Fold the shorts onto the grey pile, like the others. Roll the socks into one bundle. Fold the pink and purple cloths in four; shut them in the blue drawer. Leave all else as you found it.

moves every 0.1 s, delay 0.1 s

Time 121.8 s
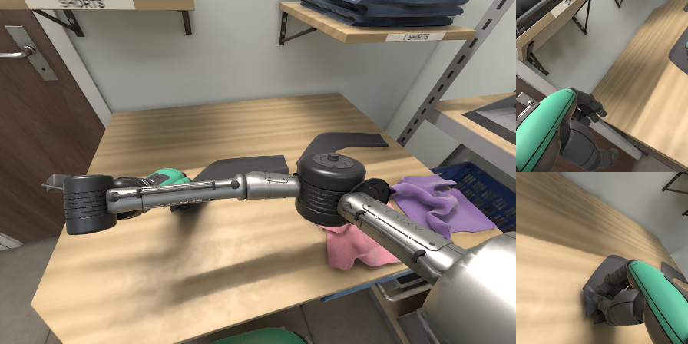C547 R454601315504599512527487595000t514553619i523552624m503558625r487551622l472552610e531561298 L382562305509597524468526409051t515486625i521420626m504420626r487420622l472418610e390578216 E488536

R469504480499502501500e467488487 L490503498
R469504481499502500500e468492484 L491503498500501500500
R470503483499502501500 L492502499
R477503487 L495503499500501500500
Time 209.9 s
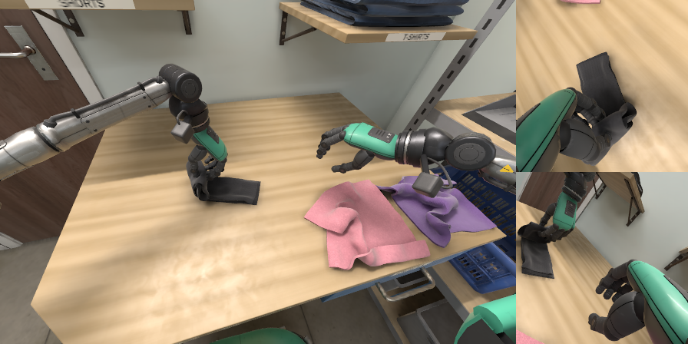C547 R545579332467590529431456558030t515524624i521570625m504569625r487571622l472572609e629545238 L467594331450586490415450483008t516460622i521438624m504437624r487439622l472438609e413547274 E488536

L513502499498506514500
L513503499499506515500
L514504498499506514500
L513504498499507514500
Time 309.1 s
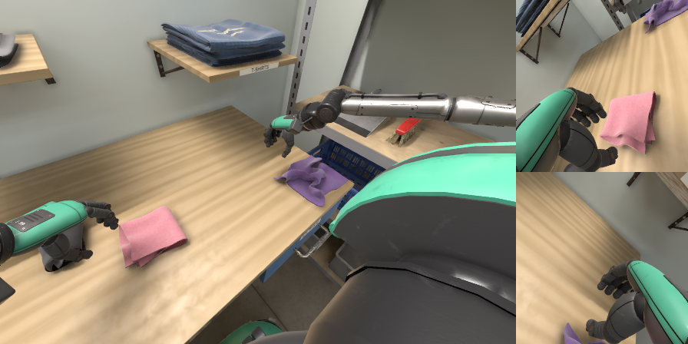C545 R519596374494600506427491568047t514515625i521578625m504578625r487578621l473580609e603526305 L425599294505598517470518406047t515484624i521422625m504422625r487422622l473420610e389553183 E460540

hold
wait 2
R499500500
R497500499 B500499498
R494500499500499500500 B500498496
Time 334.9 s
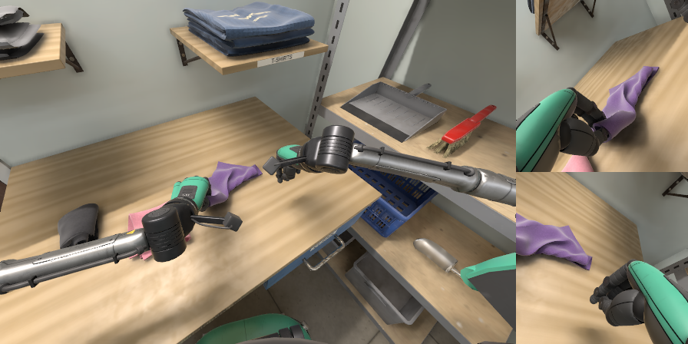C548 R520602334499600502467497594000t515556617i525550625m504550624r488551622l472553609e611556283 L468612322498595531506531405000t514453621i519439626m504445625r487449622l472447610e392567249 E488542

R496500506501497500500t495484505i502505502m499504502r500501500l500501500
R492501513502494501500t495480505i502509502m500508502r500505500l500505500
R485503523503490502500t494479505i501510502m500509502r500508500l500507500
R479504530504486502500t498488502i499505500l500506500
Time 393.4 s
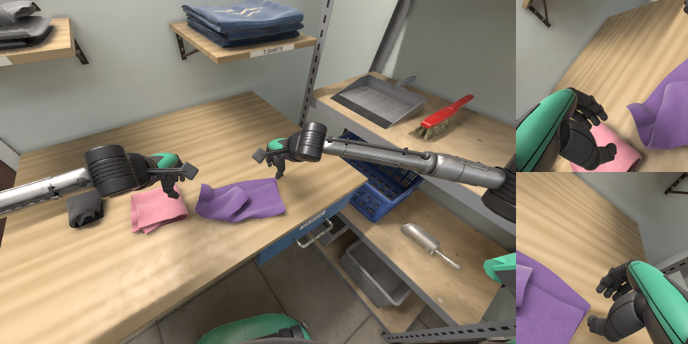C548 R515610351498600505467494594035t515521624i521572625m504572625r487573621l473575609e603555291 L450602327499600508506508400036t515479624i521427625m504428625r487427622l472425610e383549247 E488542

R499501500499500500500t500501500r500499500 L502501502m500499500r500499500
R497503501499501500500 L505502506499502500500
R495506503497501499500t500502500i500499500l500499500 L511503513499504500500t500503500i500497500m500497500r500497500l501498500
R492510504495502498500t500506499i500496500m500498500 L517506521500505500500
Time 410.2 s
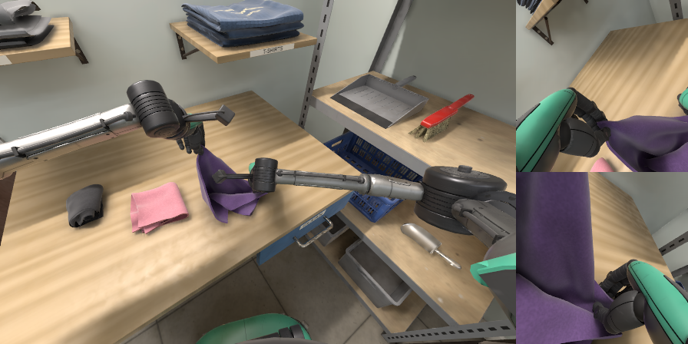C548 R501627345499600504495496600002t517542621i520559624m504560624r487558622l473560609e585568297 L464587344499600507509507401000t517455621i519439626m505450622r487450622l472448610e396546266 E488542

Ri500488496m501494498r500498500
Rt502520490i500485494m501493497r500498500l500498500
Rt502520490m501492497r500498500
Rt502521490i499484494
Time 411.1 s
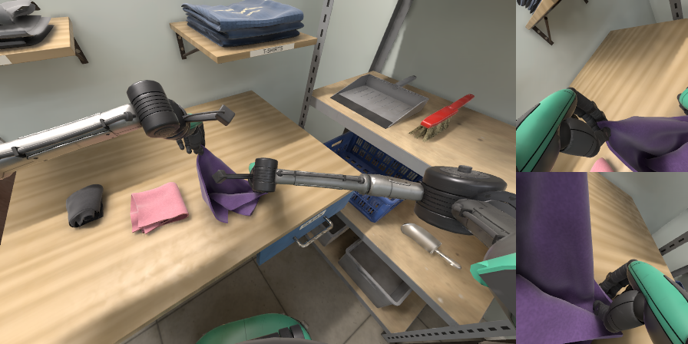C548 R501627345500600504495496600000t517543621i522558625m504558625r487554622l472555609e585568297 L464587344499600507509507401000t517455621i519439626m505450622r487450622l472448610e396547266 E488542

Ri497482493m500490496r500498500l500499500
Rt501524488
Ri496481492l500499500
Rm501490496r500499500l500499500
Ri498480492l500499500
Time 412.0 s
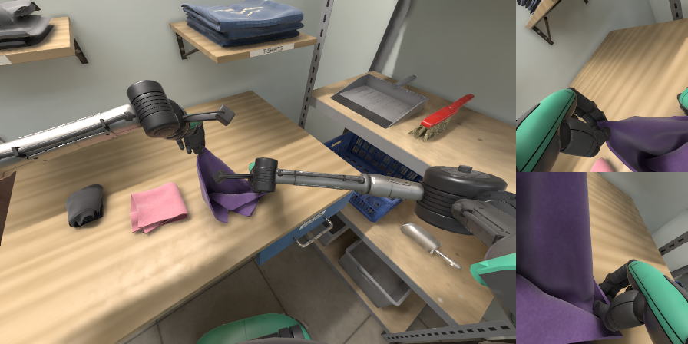C548 R501627345499600504495496600000t517543622i522558626m504557625r487551622l472553609e585568297 L464587344499600507509507401000t517455621i519439626m505450622r487450622l472448610e396547266 E488542

R501489502500497500500i498479491l500499500
R501484503500496500500t502526486
R501481504500496500500
R501481504500497500500t500525487i492482492m500493497r500499500
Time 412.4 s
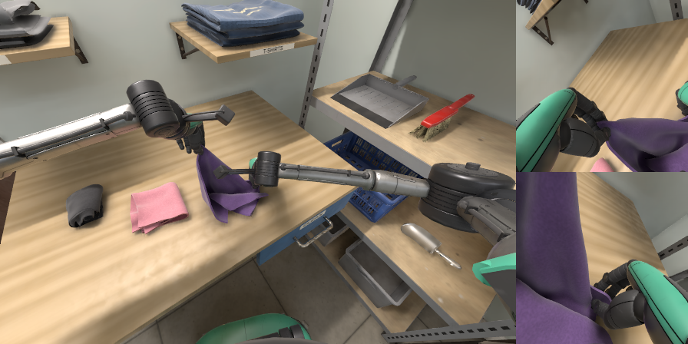C548 R501622346500600503492497600000t520544622i528556626m505553623r487550622l472552610e586566297 L464587344499600507509507401000t517455621i519439626m505450622r487450622l472448610e396546266 E488542

R501482504500497500500
R501485503500497500500i493481492m500494498
R501488503i498479491
R500493501500499500500
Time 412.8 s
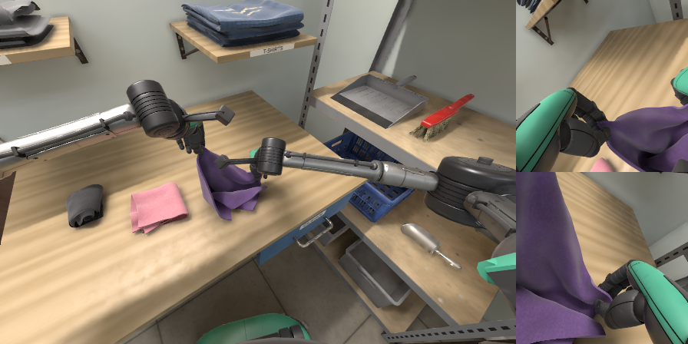C548 R502616347499600504487496599000t517545622i522557626m504552623r487549622l472552609e588563298 L464587344499600507509507401000t517455621i519439626m505450622r487450622l472448610e396546266 E488542

Rt503524487l500499500
hold
Ri504477491
Rm500495498
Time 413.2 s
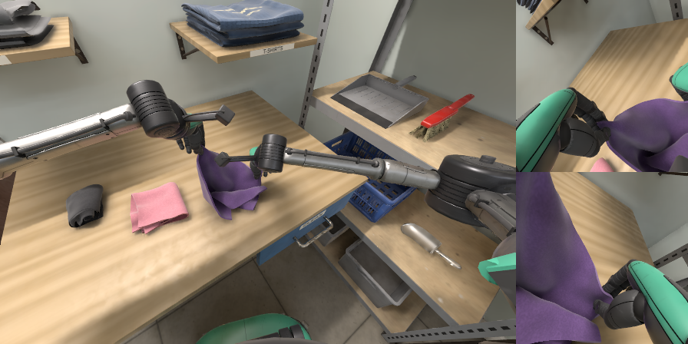C548 R502615348499600504487496599000t517545622i516559626m504551623r487549622l472551610e588563298 L464587344499600507509507401000t517455621i519439626m505450622r487450622l472448610e396546266 E488542

Rt502525487
Rm501494497r500499500
Rt501526486
Ri501476490l500499500
Rm500494497
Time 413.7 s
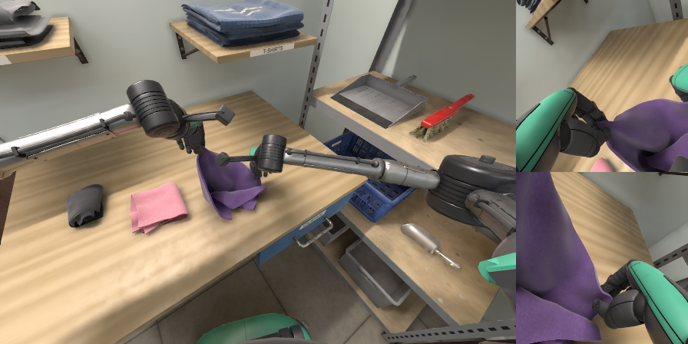C548 R502615348499600504487496599000t519545622i519558627m505551624r487548622l472551610e588563298 L464587344499600507509507401000t517455621i519439626m505450622r487450622l472448610e396546266 E488542

hold
R502497500 L500498500
R504493501500499500500 L500497499
R507484502500498500500e509488500 L500493498
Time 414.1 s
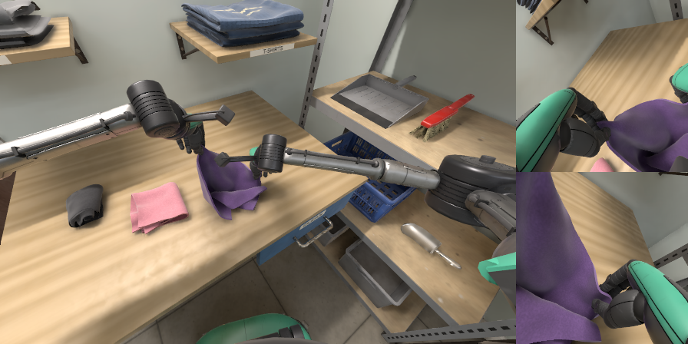C548 R502614348499600504487496599000t519545622i521558627m504551623r487548622l472550610e588563298 L464587344499600507509507401000t517455621i519439626m505450622r487450622l472448610e396546266 E488542

R511475503500497500500 L501489496
R514467504500496500500 L501485496
R514465504500496500500 L501485495500501500500
R513463504500496500500 L502484494
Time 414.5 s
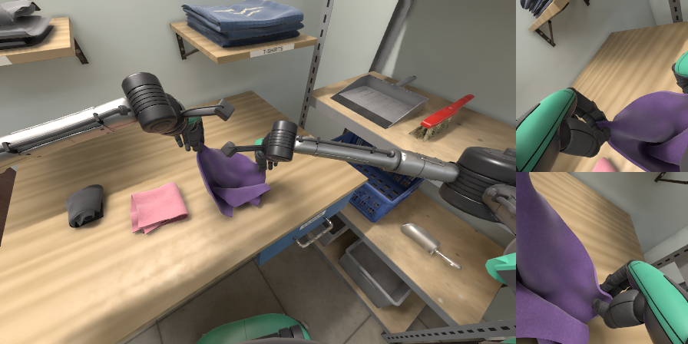C548 R506606349499600504483496598000t519545622i521558627m504551623r487548622l472550609e593558298 L464583343499600507509507401000t517455621i519439626m505450622r487450622l472448610e396545266 E488542

R512464503500496500500 L502483494
R511463502499495500500 L503482494499500500500
R510462502499495500500 L503481494499501500500
R509460502500496500500e508482499 L504480494
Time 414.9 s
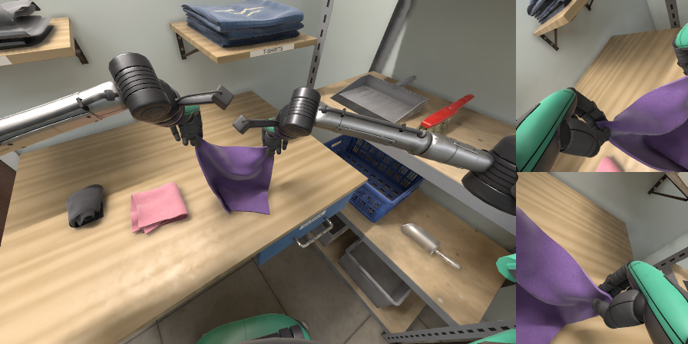C548 R511589350499600503476496597000t519545622i521558627m504551623r487548622l472550609e599550296 L465576340500600507508507401000t517455621i519439626m505450622r487450622l472448610e396542266 E488542

R509459501500496500500 L504479493499501500500
R507460500500495500500 L505478493
R507461500500495500500 L505478493499501500500
R506465499500496500500 L505479492e501487502
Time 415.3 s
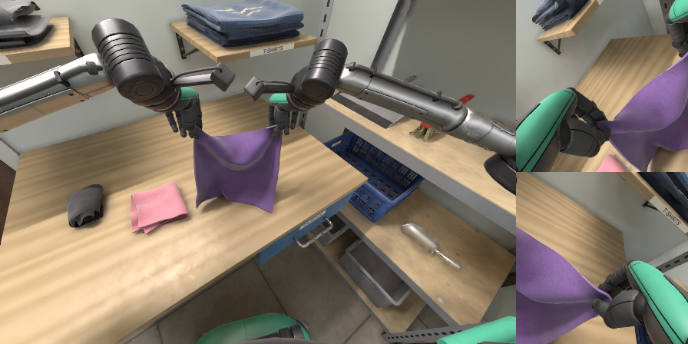C548 R514575351499600504471496596000t519545622i521558627m504550623r487548622l472550609e601545296 L466568338500600506507506400000t517455621i519439626m505450622r487450622l472448610e396539267 E488542

R504469497500497500500 L504480490
R504474493 L503481489499500500500
R504477489 L503483488498500500500
R504483489 L502486489
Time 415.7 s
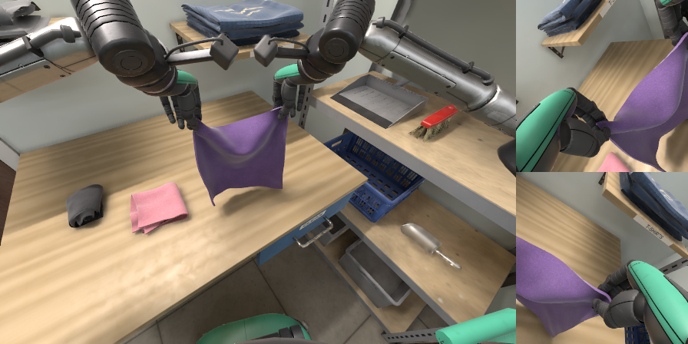C548 R516562350498600504467496594000t519545622i521558627m504550623r487548622l472550609e601541296 L468560334500600505506505400000t517455621i519439626m505450622r487450622l472448610e397535268 E488542

R503489491 L502490491
R502495495 L501494495
hold
R500499500
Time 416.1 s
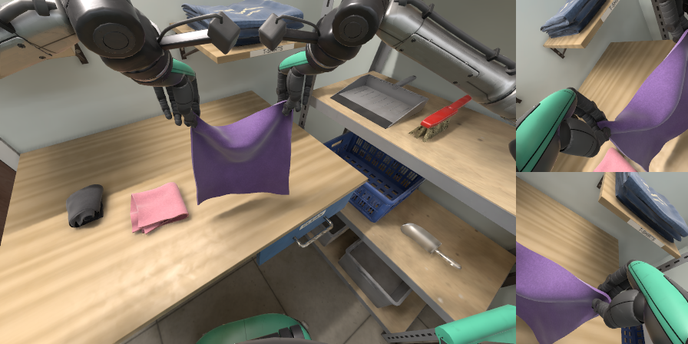C548 R517557346499600504467496594000t519545622i521558627m504550623r487548622l472550609e603539295 L469556331500600504506504400000t517455621i519439626m505450622r487450622l472448610e397533268 E488542

hold
hold
hold
hold
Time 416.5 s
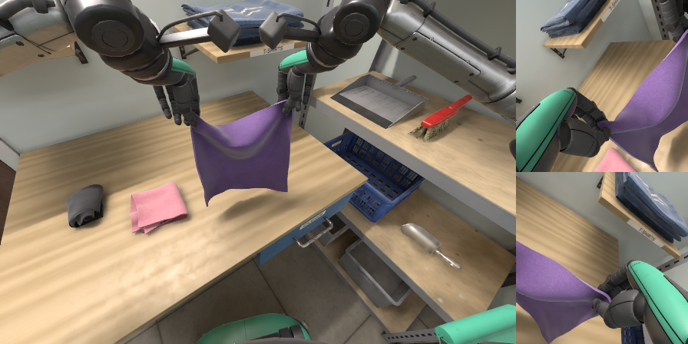C548 R517557346499600504467496594000t519545622i521558627m504550623r487548622l472550610e603539295 L469556331500600504506504400000t517455621i519439626m505450622r487450622l472448610e397533268 E488542

hold
hold
hold
hold
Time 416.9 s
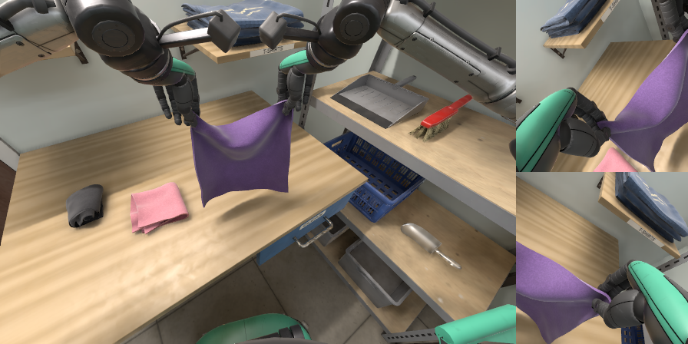C548 R517557346499600504467496594000t519545622i521558627m504550623r487548622l472550609e603539295 L469556331500600504506504400000t517455621i519439626m505450622r487450622l472448610e397533268 E488542

hold
hold
hold
hold
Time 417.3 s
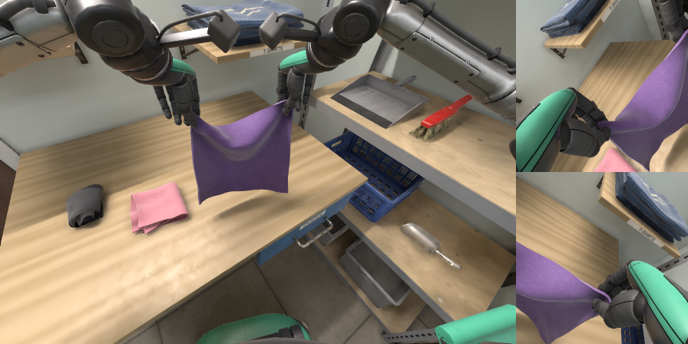C548 R517557346499600504467496594000t519545622i521558627m504550623r487548622l472550609e603539295 L469556331500600504506504400000t517455621i519439626m505450622r487450622l472448610e397533268 E488542

hold
hold
hold
hold
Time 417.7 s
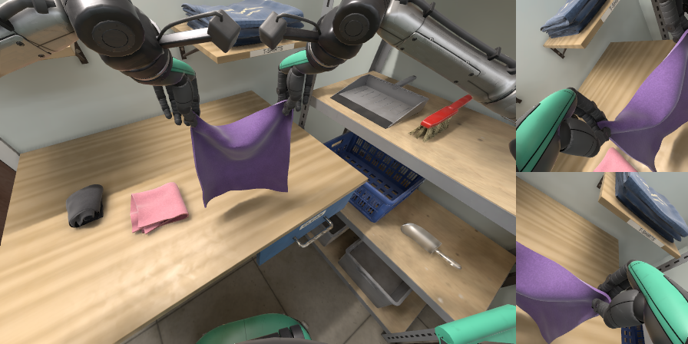C548 R517557346499600504467496594000t519545622i521558627m504550623r487548622l472550610e603539295 L469556331500600504506504400000t517455621i519439626m505450622r487450622l472448610e397533268 E488542

hold
hold
hold
hold
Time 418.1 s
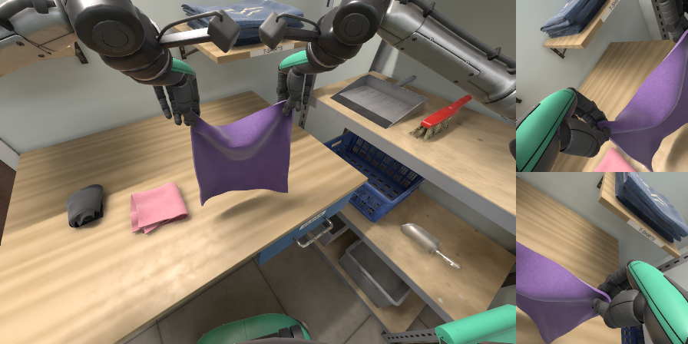C548 R517557346499600504467496594000t519545622i521558627m504550623r487548622l472550609e603539295 L469556331500600504506504400000t517455621i519439626m505450622r487450622l472448610e397533268 E488542

hold
hold
hold
hold
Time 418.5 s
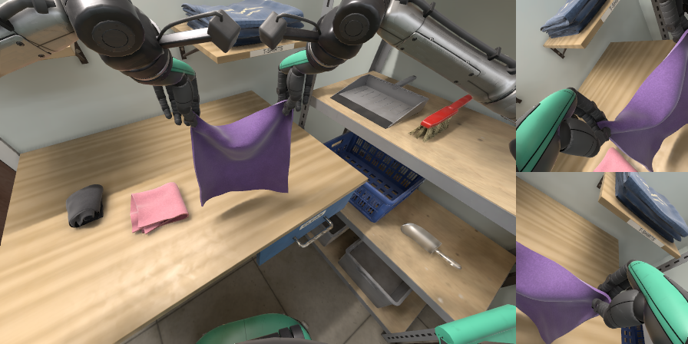C548 R517557346499600504467496594000t519545622i521558627m504550623r487548622l472550609e603539295 L469556331500600504506504400000t517455621i519439626m505450622r487450622l472448610e397533268 E488542

hold
hold
hold
hold
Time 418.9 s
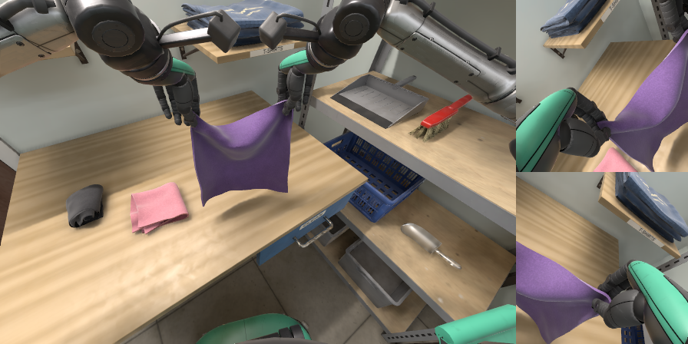C548 R517557346499600504467496594000t519545622i521558627m504550623r487548622l472550609e603539295 L469556331500600504506504400000t517455621i519439626m505450622r487450622l472448610e397533268 E488542

hold
hold
hold
hold
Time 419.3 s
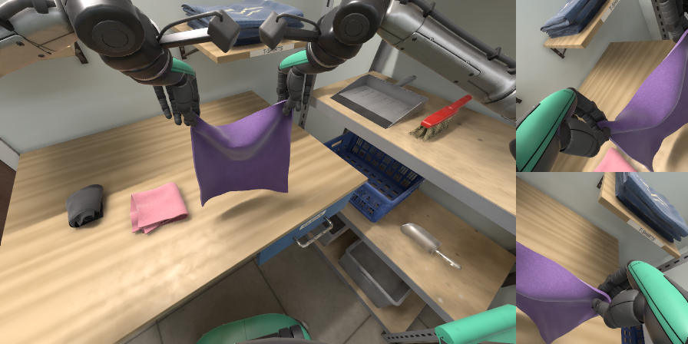C548 R517557346499600504467496594000t519545622i521558627m504550623r487548622l472550609e603539295 L469556331500600504506504400000t517455621i519439626m505450622r487450622l472448610e397533268 E488542

R500503500 L499504499
R501507500 L499508499
R502514501501500500500 L498516500501500500500
R502518502502500501500 L497521501502500500500
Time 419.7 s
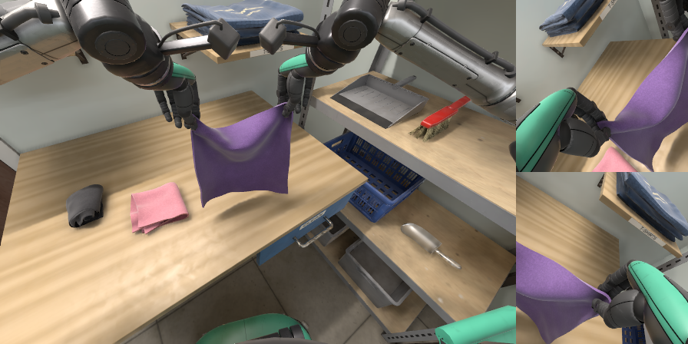C548 R518559346499600504467496594000t519545622i521558627m504550623r487548622l472550609e603540295 L469558331500600504506504400000t517455621i519439626m505450622r487450622l472448610e397534268 E488542

R502521504503500501500 L496523502503500500500
R501520505503500501500 L496522504503500500500
R499520509503500501500e504504496 L495520509504500500500
R497518514504500501500 L495519514504500500500
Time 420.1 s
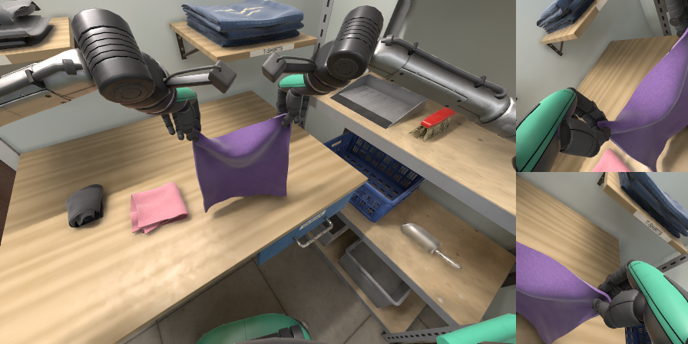C548 R518567348497600508467492594000t519545622i521558627m504550623r487548622l472550609e605543292 L467567332500600508506508400000t517455621i519439626m505450622r487450622l472448610e394538265 E488542

R495517519505500502500 L494517518504500500500
R494516521505500502500 L493516521505500500500
R494516522504500502500 L493516521505500501500e500505499
R493516521504500501500 L493517520505500501500
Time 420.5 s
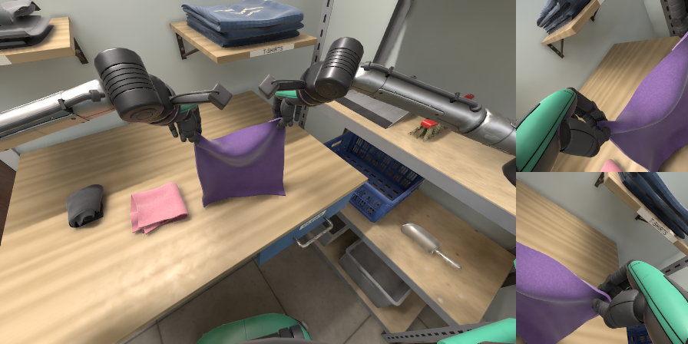C548 R516574356495599513467486593000t519545622i521558627m504550623r487548622l472550609e604545293 L464574340499599514506514401000t517454621i519439626m505450622r487450622l472448610e394542264 E488542

R494516520505500501500 L494516520505500500500
R494517518505500501500 L494517519504500500500
R495517518504500502500 L494516519504500500500
R494516519504500502500 L494516518505500500500
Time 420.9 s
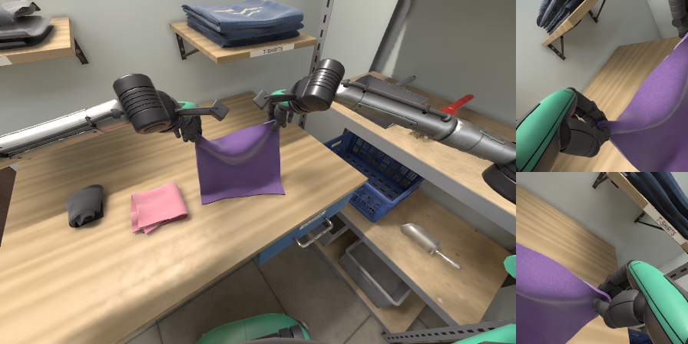C548 R513581364494598519467480592000t519545622i521558627m504550623r487548622l472550609e601549295 L462581348498598519506519402000t517454621i519439626m505450622r487450622l472448610e394545264 E488542

R494516519504500502500 L494516518505500500500
R494516519505500501500 L494516519505500500500
R494517518505500501500 L494516519504500500500
R495517518504500501500 L494517519504499500500
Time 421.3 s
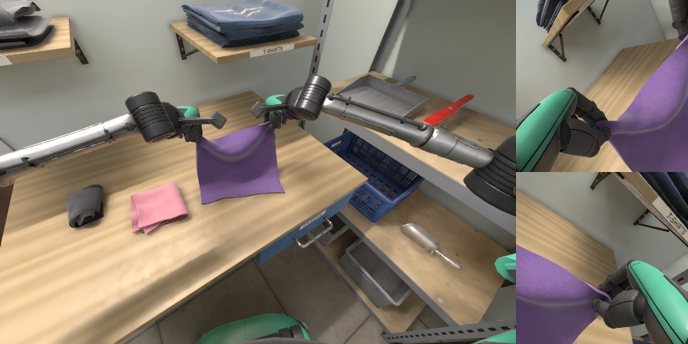C548 R511588372492597524467475591000t519545622i521558627m504550623r487548622l472550609e598552296 L459588356498597525505525403000t517454621i519439626m505450622r487450622l472448610e396549265 E488542

R495516518504500502500 L495517518504499500500e505506503
R495516519504500502500 L495517518504500500500e505505503
R494516519504500501500 L494516519504500500500
R494517519503500501500 L494516519504500500500
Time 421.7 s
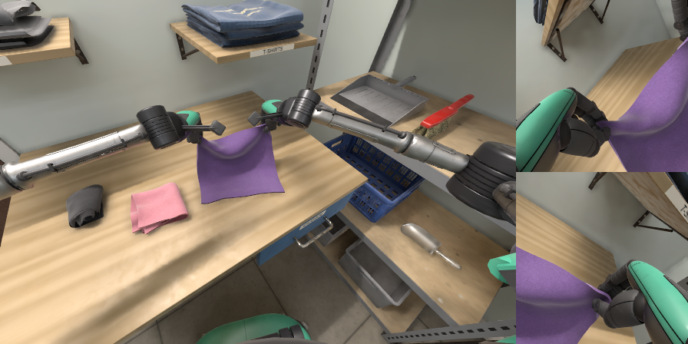C548 R508595380490595529468469590000t519545622i521558627m504550623r487548622l472550609e594556298 L457595364498595530506530405000t517454621i519439626m505450622r487450622l472448610e398552266 E488542

R494517518503500501500 L494516519504500500500
R494517518503500501500e488506505 L494517518504500500500
R495516518504500501500 L495516517504500500500
R495514517504501501500 L495515516503500500500
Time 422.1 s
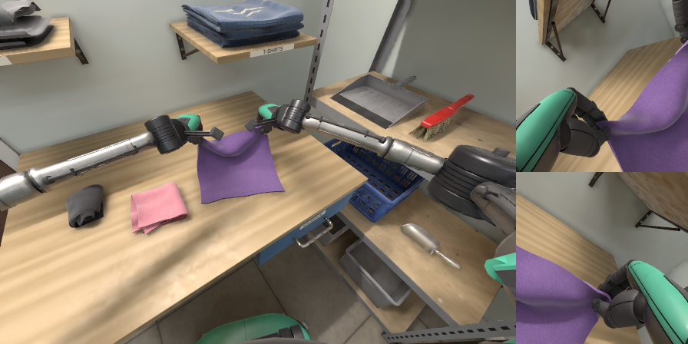C548 R505603389488594533468465588000t519545622i521558627m504550623r487548622l472550609e587560300 L454603372498594535506535406000t517454621i519439626m505450622r487450622l472448610e402556268 E488542

R496511512 L496511513503500500500
R498507508502500501500 L498507509
hold
R500501501 L500500501
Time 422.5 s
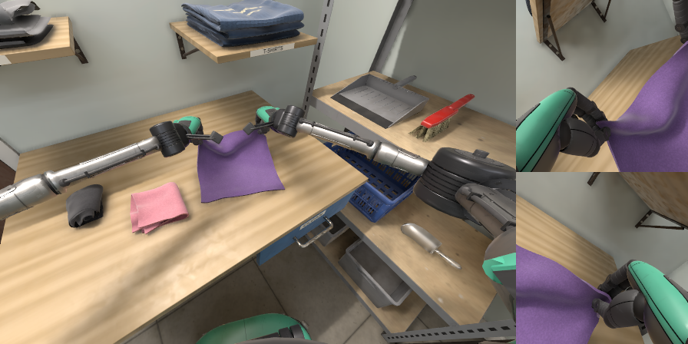C548 R504606393487593535469462587000t519545622i521558627m504550623r487548622l472550609e584562300 L453606376498593537506537407000t517454621i519439626m505450622r487450622l472448610e404558269 E488542

hold
hold
hold
hold
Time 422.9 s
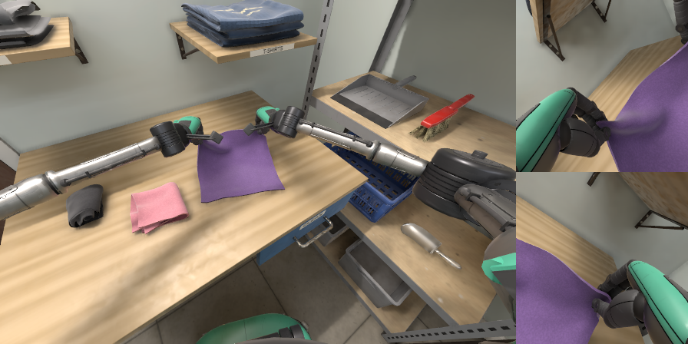C548 R504606393487593536469462587000t519545622i521558627m504550623r487548622l472550609e584562301 L453606377498593537506537407000t517454621i519439626m505450622r487450622l472448610e404558269 E488542

R500499499
hold
R501498497 L500498498501500500500
R502496494501501500500 L501497495501501500500
R504495487501502500500 L502495489502502500500
R506493480502503501500 L504493484503503500500e489497491
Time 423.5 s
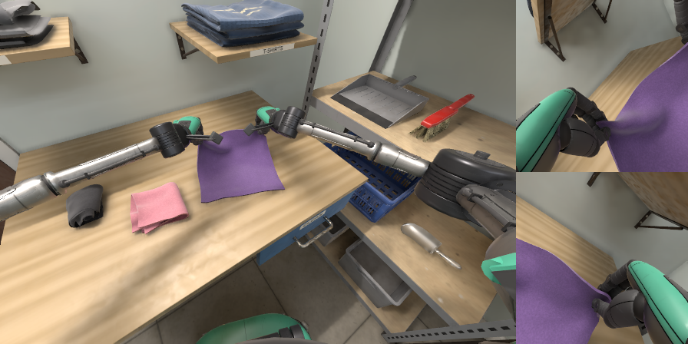C548 R505606391487592536469462587000t519545622i521558627m504550623r487548622l472550609e585562300 L453606376498593538505538408000t517454621i519439626m505450622r487450622l472448610e403558268 E488542

R507494475503504501500 L505493480503503500500
R507495473504504501500 L506494479503504500500
R507499473504503501500 L506499478503504500500
R506501475504503501500 L505501479504503500500
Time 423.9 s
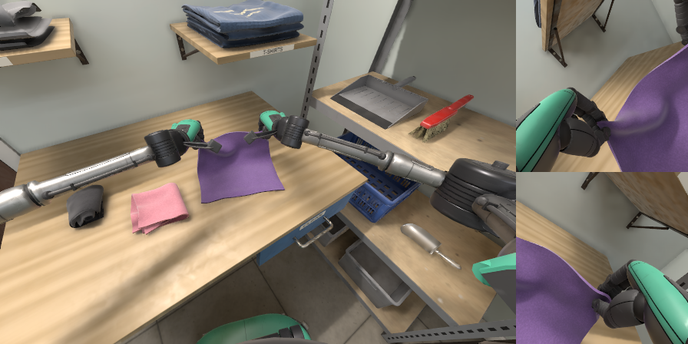C548 R507604383488591540474458587000t519545622i521558627m504551623r487548622l472550609e591564296 L455603369500591542501542409000t517454621i519439626m505450622r487450622l472448610e398558264 E488542

R507507476504502501500e515504488 L505507479505501500500
R507512476505501501500e514505487 L506512479506500500500
R507517476505500501500 L506518478506500500500
R506520477505500502500 L506519479506500500500
